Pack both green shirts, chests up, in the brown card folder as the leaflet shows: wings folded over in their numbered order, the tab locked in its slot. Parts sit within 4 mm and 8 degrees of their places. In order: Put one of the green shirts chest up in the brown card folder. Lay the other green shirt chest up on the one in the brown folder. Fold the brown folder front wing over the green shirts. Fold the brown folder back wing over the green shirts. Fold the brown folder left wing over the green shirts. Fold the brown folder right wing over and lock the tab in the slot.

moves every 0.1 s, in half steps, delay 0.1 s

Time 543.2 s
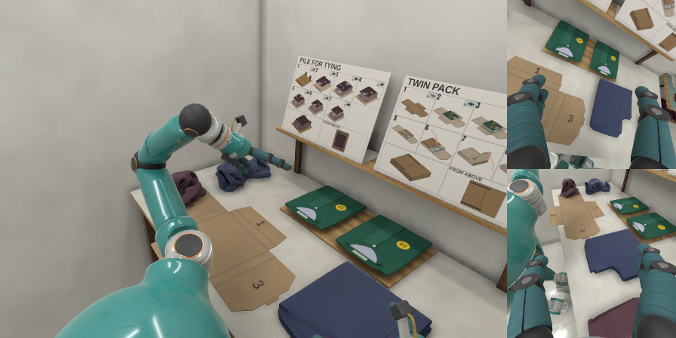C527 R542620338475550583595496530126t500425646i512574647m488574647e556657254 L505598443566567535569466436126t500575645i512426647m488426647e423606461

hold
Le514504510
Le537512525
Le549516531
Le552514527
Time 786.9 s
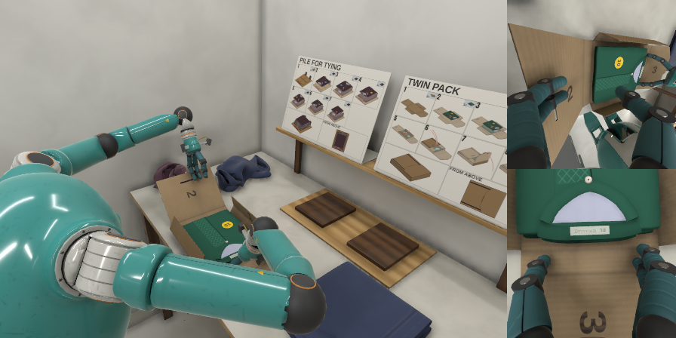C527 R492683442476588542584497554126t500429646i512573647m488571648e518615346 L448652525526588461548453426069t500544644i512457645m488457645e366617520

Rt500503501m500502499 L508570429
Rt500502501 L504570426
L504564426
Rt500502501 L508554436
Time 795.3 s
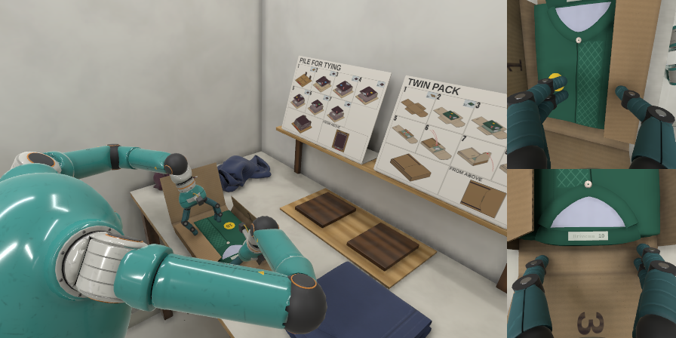C527 R492683442476588541584497555126t500426646i512573647m488573647e518615347 L459671476534594494419526447069t500544645i512457645m488458645e373626516

Rt500501500
hold
Lt500500499
hold
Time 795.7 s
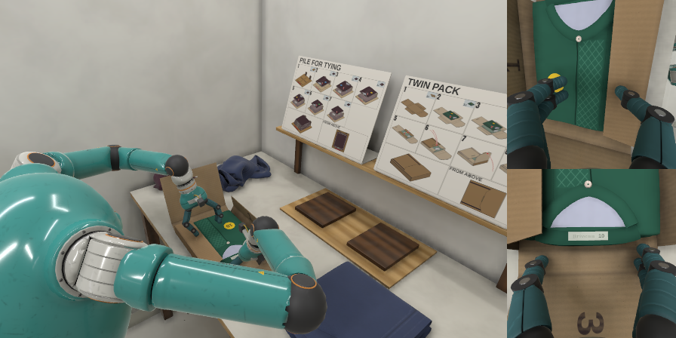C527 R492683442476588541584497555126t500426645i512573647m488573647e518615347 L459673476534594494419526447069t500544645i512457645m488458645e374627516

R499512496
R500500494m500499500 Lt500501500
R504484493
R521454500500500500500t500501501m500499500
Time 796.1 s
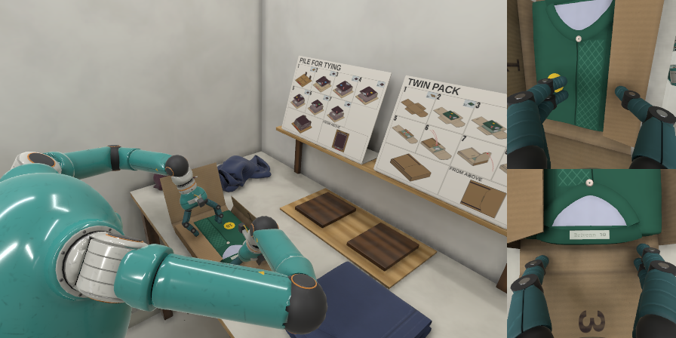C527 R492683441476588541584497555126t500426645i512573647m488572647e518615347 L459673476534594494419526447069t500544644i512457645m488458645e374627516

R537432510496500507500t500500501m500501500
R549432526491500510500t500499500
R552442544490500514500 L500504500
R536454564489500516500e505494576 Lt500501501
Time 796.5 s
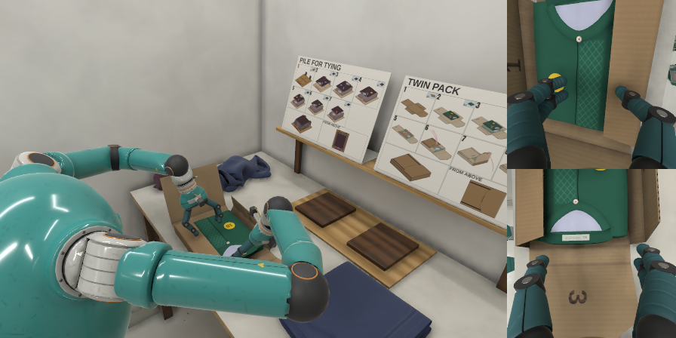C527 R501669445471588538584504555126t500426646i512573647m488573647e518610348 L459672476534594494419526447069t500544644i512457645m488458645e374627516

R512468576490500514500
R483482574491500510500
R463496564494500507500
R459504540
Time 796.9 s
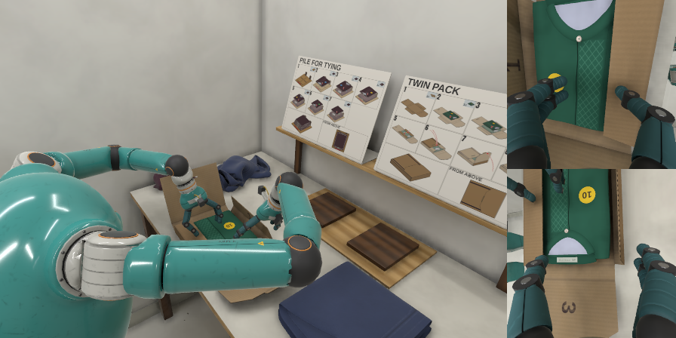C527 R502663459463587532582515554126t500426646i512573647m488573647e519610366 L459673476534594494419526447069t500544644i512457645m488458645e374627516

R464510517
R466510496
R467510484 Lt500501500
R469510479
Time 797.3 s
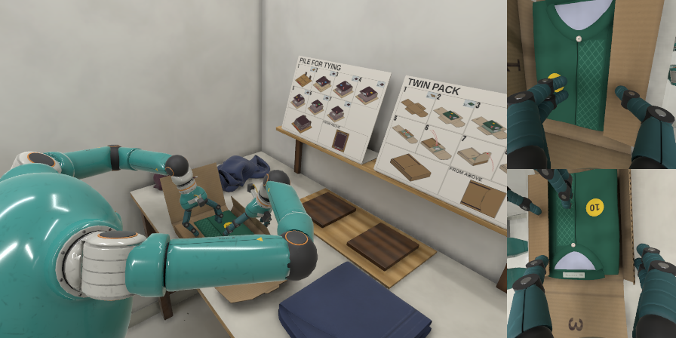C527 R493664464462587531582517554126t500426646i512573647m488573647e518612372 L459673476534594494419526447069t500544645i512457645m488458645e374627516

R471514479499500502500
R474518482500500500500m500499500
R475522485502500499500
R479524486503500497500
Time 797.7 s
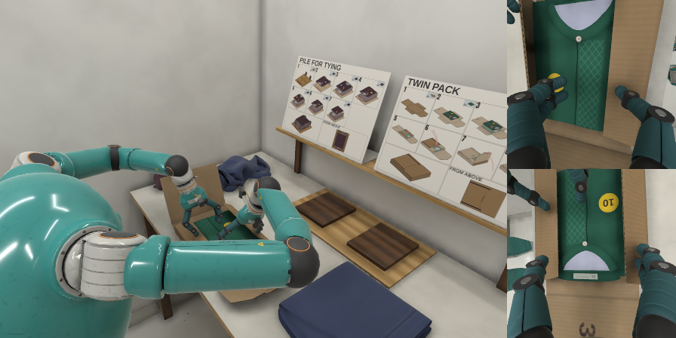C527 R486667459463587532583516554126t500426646i512573647m488574646e518612368 L459673476534594494419526447069t500544644i512457645m488458645e373627516

R484524489504500495500 Lt500502499
R490522493507500491500m500498501
R493522494507500490500m500497501
R493518496507500490500
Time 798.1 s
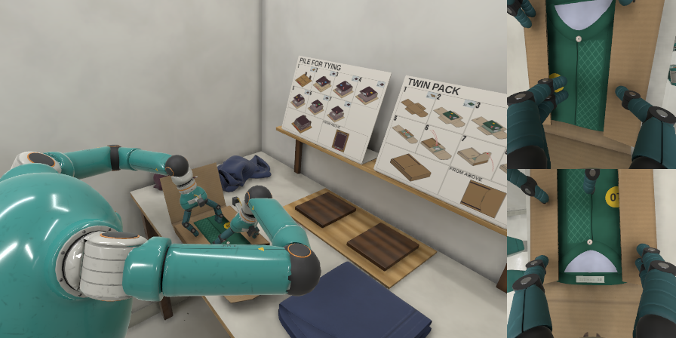C527 R483672457468588535583508555126t500426646i512573647m488575646e518614365 L459673476534594494419526447070t500544644i512457645m488458645e373627516

R495514496507500490500e500496492
R496512499507500490500m500497501 Lt500501501
R498508499507500491500m500496501
R498508499 Lt500500501
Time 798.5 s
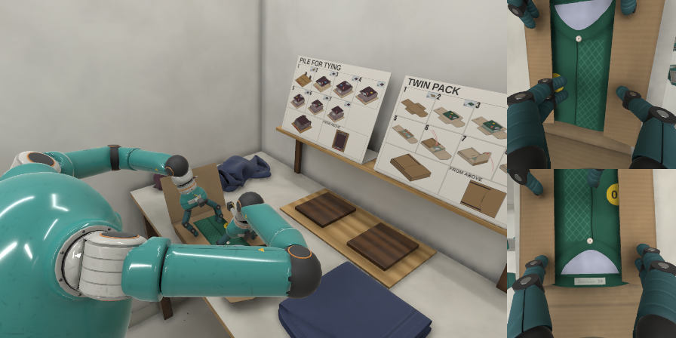C527 R483675457476588540584498555126t500425645i512573647m488574646e518614363 L459673476534594494419526447071t500545644i512457645m488458645e373627516

Lt500499500
Rt500501500m500497502
hold
L499492502
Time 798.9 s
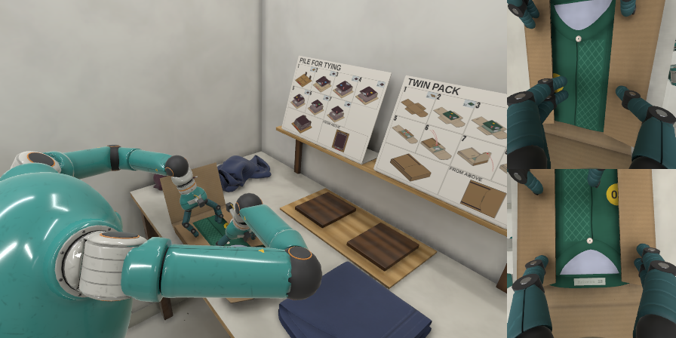C527 R483675457477588541584497555126t500425645i512573647m488573646e518614363 L459673476534594494419526447070t500545644i512457645m488458645e373627516

L499456504e503484505
L497420510496494499500t500502501i500497501m500497501
R501502502 L497412526483472501500
L499420541470450504500
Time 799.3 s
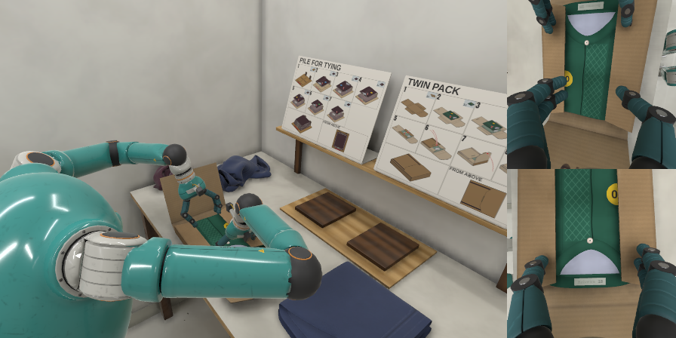C527 R483675457476588541584497555126t500426645i512573647m488573647e518614363 L459661478535593493422525443072t500545645i512456646m488456646e373623517

R501502502 L498430551462438504500
Rt500502501 L497434555460436503500
Rm500498500 L494440559462436504500
L491446560462436504500
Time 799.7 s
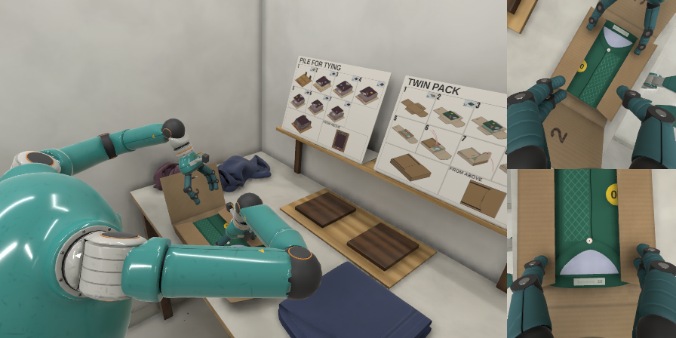C527 R483675457476588541584497555126t500425645i512573647m488572647e518614363 L458645489538591483457502410075t500546645i512454646m488455646e368618519

L489452561462438504500
L488456565462438504500
Rt500503501 L487462569462436504500
L484466572462436504500
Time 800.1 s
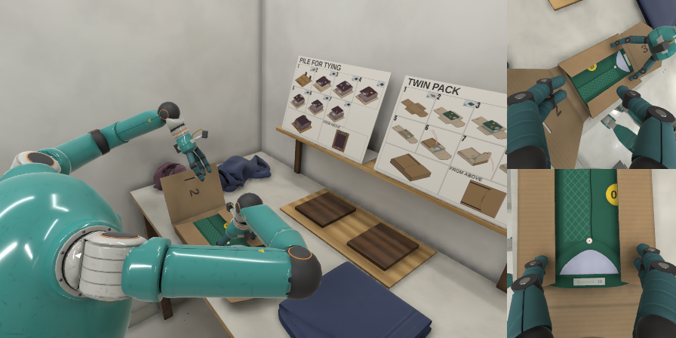C527 R483675457476588541584497555126t500425645i512573647m488573646e518614363 L455635503546586478504473404075t500546645i512454646m488455646e360614521

L483472574462436502500
L480478576462436502500
Rt500502501 L477482579462438504500
L478492577464442502500
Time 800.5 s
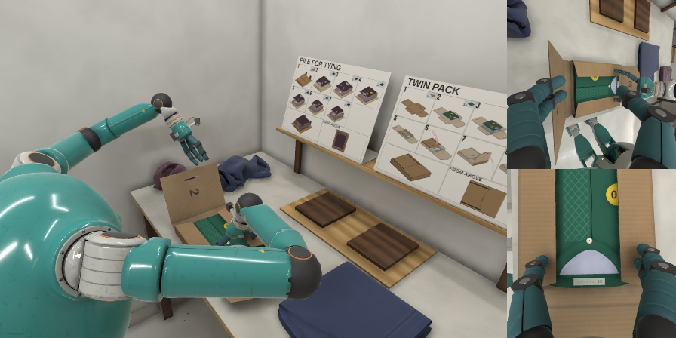C527 R483675457476588541583497555126t500426645i512573647m488573646e518614363 L452629517555581478543450425075t500546645i512454646m488455646e351613521

L488526555477464502500
L502562528
Rm500499501 L518588495500498500500
L527590472
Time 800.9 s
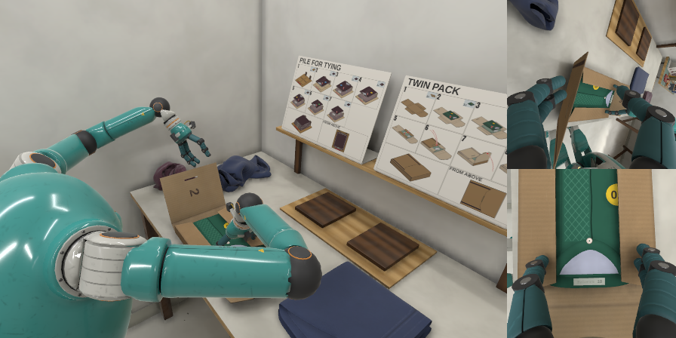C527 R483675457476588541583497555126t500426646i512573647m488573646e518614363 L450637529559578479562439450075t500546645i512454646m488455646e347615521

L517558476
Rm500498501 L507518491
hold
hold
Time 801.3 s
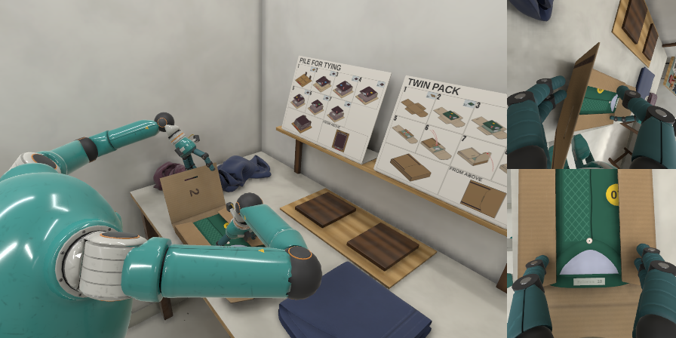C527 R483675457476588541583497555126t500426646i512573647m488573647e518614363 L453647525560578480562439449075t500546645i512454646m488455646e347621520

L515502477
L533500451
L545496432
L547492422
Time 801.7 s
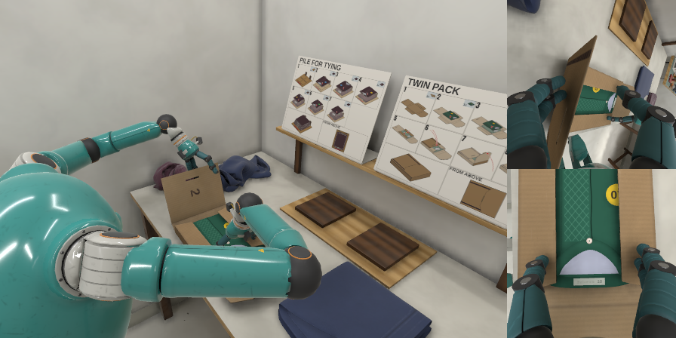C527 R483675457476588541583497555126t500426646i512573647m488573647e518614363 L457647518560578480562440449075t500546645i512454646m488455646e350622520

L526496424
L503502432
L491506435
L495508436
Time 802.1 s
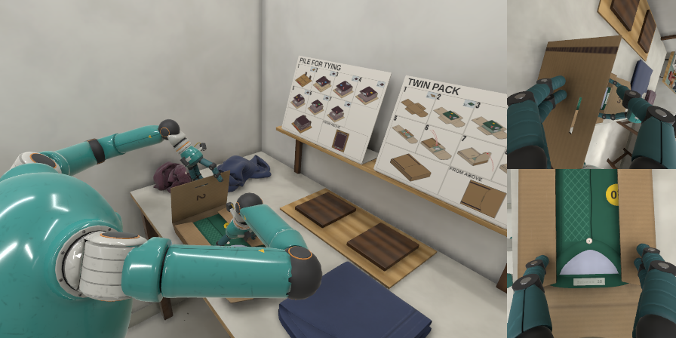C527 R483675457476588541583497555126t500426646i512573647m488573647e518614363 L462646504560578480562440449075t500546645i512454646m488455646e355623520

L529514442
L564524450
Rt500501500 L571534454
Rm500497500 L563542462499502502500t500499500i500501500m500501500
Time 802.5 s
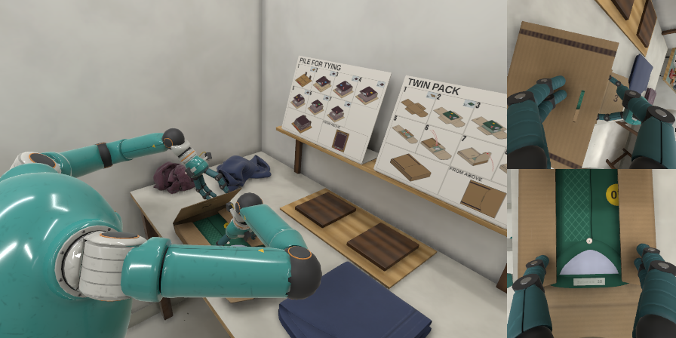C527 R483675457476588541583497555126t500426646i512573647m488573647e518614363 L468649491560578480562440449075t500546645i512454646m488455646e363626518

Rt500501500 L548552476503506511500
L532558490507510521500t500498500m500502500
L506552514507514525500t500498499i500502499m500502499
L482546541509514527500m500502499
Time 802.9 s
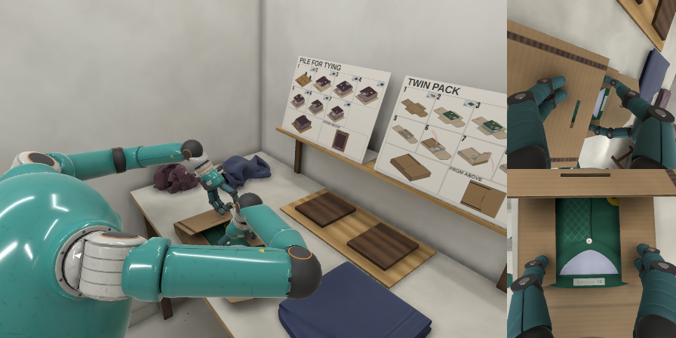C527 R483675457476588541583497555126t500426645i512573647m488573646e518614363 L479661485552583479564446445073t500546645i512455646m488456646e377629514

Rt500501501 L465538557511516526500
Rm500498502 L459534563511520526500
L457528565512520524500
L458528559510520522500
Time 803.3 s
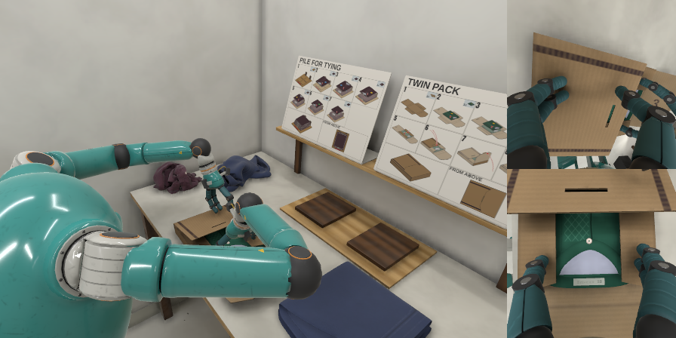C527 R483675457476588541583497555126t500426646i512573647m488573646e518614363 L472670496531593481565464433069t500544644i512457645m488458645e379625514

L466526544506522516500m500498500
L478526527501522513500
L491528510502516507500
L501532496503510503500m500497500
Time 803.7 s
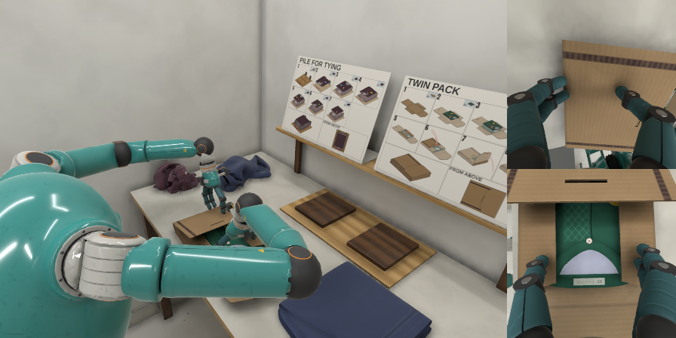C527 R483675457476588541584497555126t500426646i512573647m488573647e518614363 L464675506515597481557475422069t500544644i512457645m488459645e380623515

L507530483503506503500m500496501
L511532476
Rm500498500 L509538477494502498500m500497502
L507544483488502492500t500503502i500503500
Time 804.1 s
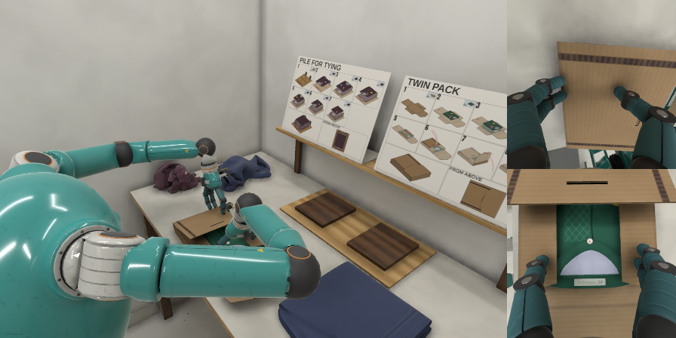C527 R483675457476588541583497555126t500426646i512573647m488573647e518614363 L465675505514597481554477419069t500541643i512453645m488455644e382623514

Rt500500499 L504546485490502493500t500505502i500505500
Li500506501m500501504
Lt500505501i500506501
Lt500505501i500507502m500501505
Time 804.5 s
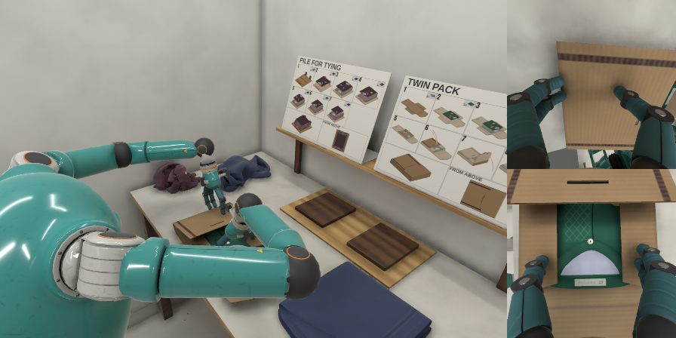C527 R482675457476588541584497555126t500426645i512573647m488573646e518614363 L465675505515597479554474420070t500542644i512454644m488455643e381624514

L507546481t500505501
L507544481t500505501i500507502m500501506
L504530487491502495500t500505501i500507502
L500514494t500505501i500507501
Rt500500501 L496500499490500493500t500504500i500508500
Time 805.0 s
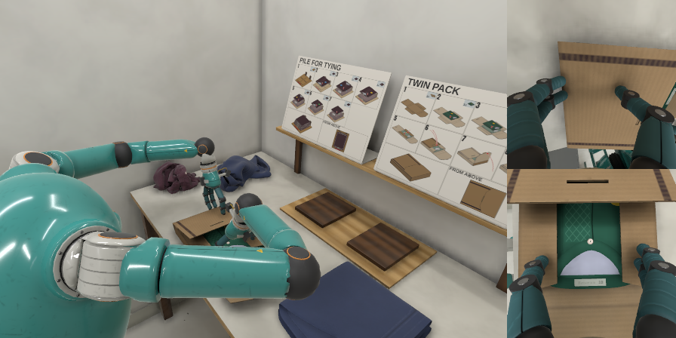C527 R482675457476588541584497555126t500426645i512573647m488573646e518614363 L464675506515597480554475420070t500544645i512455646m488457644e381623514

Rm500499501 L493486504488500490500
L488482513486500490500t500496500i500501500m500503500
L486486521486500490500t500487500i500503500m500508498
L487502523488498490500t500479498i500508499m500514496
